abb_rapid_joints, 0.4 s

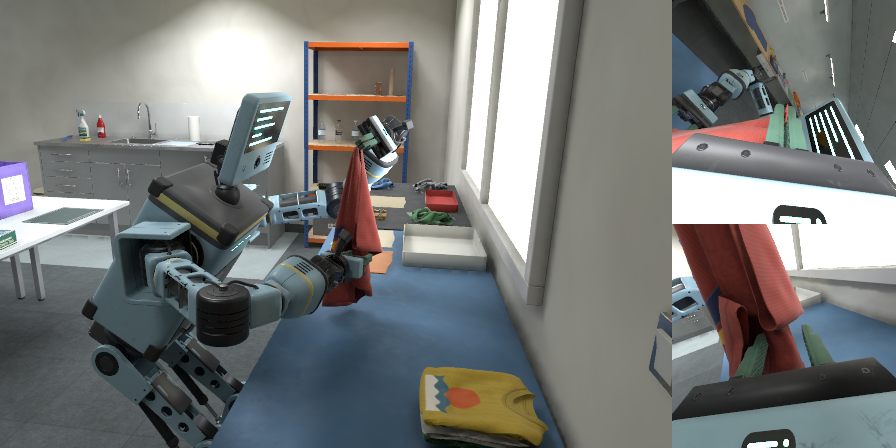R joints 125 49 -95 120 113 -2 -24, 510 -4 215, 30 95 -9, 95 -31 0, 49. L joints 126 16 -30 66 132 -86 -161, 504 46 512, -33 -94 -9, -59 13 80, 4. Torso joints 315. Base. Camera 662 -1271 662, -16 95 -27, 99 17 2
T_ROB_R: MoveAbsJ [125.0,48.7,-94.9,120.2,113.0,-1.8,-23.8], vmax, fine, tool0;
T_ROB_R: g_MoveTo 49.0;
T_ROB_L: MoveAbsJ [125.8,16.0,-30.0,66.3,132.0,-85.7,-160.6], vmax, fine, tool0;
T_ROB_L: g_MoveTo 3.7;
Set_torso [315.0];
Set_base [0.0,0.0,0.0];

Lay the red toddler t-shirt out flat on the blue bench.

T_ROB_R: MoveAbsJ [129.8,48.6,-96.7,120.5,114.0,-1.7,-21.0], vmax, fine, tool0;
T_ROB_L: g_MoveTo 5.7;
Set_base [0.1,-0.2,0.0];
